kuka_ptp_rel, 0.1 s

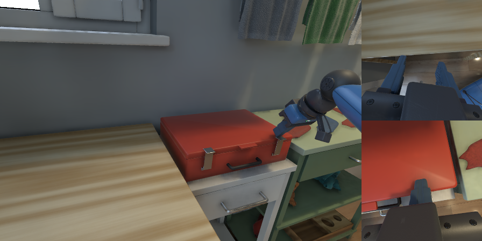R joints 40 25 85 6 -76 -10, 572 -602 820, 50 -29 -82, -50 -87 0, 0. L joints 3 -1 133 11 -97 -44, 498 197 880, 56 -16 -81, -62 -73 -29, 55. Torso joints 576. Base. Camera 446 63 1103, 57 -71 -41, -76 -64 5

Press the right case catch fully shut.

R: PTP_REL {A1 0.04, A2 -0.25, A3 2.25, A4 -0.02, A5 -1.98, A6 0.18}
